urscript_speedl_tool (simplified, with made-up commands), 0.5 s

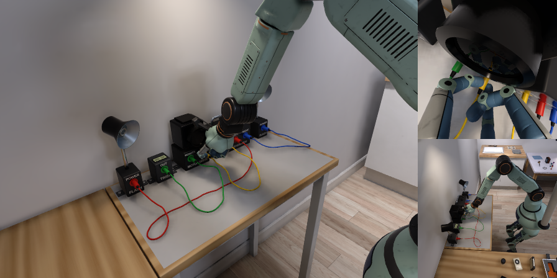R -26 444 756, -37 80 48, 78 -2 63, 13, tips 0 -16 139, -18 -10 95, -5 5 143. Base. Camera 494, -3 46 89, 100 6 0

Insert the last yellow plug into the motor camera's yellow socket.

speedl(in_tool([0.006, 0.001, 0.005, -0.01, 0.00, 0.00]), a=5)
rq_move(255)
set_thumb([0.000, -0.002, 0.003])
set_index([0.000, 0.000, 0.000])
set_middle([0.000, 0.000, 0.000])
set_base([0.000, 0.000, 0.000])
